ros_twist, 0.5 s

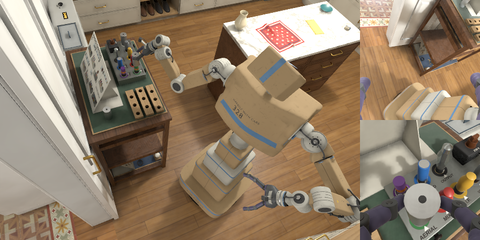R 187 -795 1097, 40 -60 -69, -83 -56 1, 37, tips 0 -25 145, 0 29 146. L 354 221 1148, 26 -69 -67, -61 -66 44, 126, tips 0 75 146, 0 -74 147. Base. Camera 843 177 2224, -41 -33 -85, -73 68 8

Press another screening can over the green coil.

right_twist: {linear: {x: 0.001, y: -0.006, z: -0.080}, angular: {x: 0.00, y: 0.00, z: 0.00}}
right_gripper: {position: 0.023}
right_thumb: {thumb_x: 0.000, thumb_y: 0.000, thumb_z: 0.000}
right_index: {index_x: 0.000, index_y: 0.000, index_z: 0.000}
left_twist: {linear: {x: 0.000, y: 0.000, z: 0.000}, angular: {x: 0.00, y: 0.00, z: 0.00}}
left_gripper: {position: 0.126}
left_thumb: {thumb_x: 0.000, thumb_y: 0.000, thumb_z: 0.000}
left_index: {index_x: 0.000, index_y: 0.000, index_z: 0.000}
cmd_vel: {linear: {x: 0.000, y: 0.000}, angular: {z: 0.000}}
